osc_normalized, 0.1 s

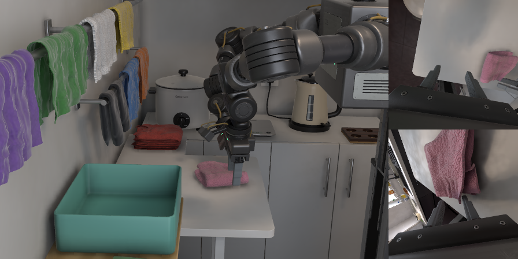R 382 -43 42, -26 66 -70, 26 -66 -71, 42. L 411 225 112, 2 -21 -98, 14 -97 21, 60. Base. Camera 497 1540 645, 2 -95 -30, -100 -2 1

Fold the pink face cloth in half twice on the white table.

[0.007, -0.010, -0.010, 0.000, 0.000, -0.007, 0.44, 0.000, 0.000, 0.000, 0.000, 0.000, 0.000, -0.09, 0.000, 0.000, 0.000]
